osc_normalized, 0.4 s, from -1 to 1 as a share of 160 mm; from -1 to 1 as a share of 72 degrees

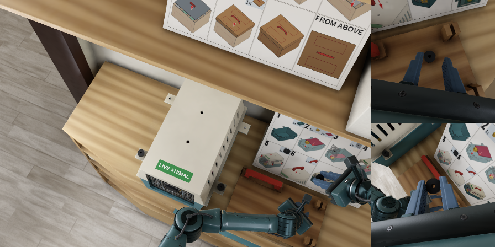R 608 -129 1189, 26 55 -79, 90 -44 -1, 24. L 572 -154 935, 53 -32 -79, -51 -86 0, 34. Base. Camera 179 124 2248, 38 16 -91, 39 -92 0

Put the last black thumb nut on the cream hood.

[0.001, -0.002, 0.003, 0.000, 0.000, 0.000, 0.71, 0.006, -0.005, -0.069, 0.000, 0.000, 0.000, 0.39, 0.000, 0.000, 0.000]
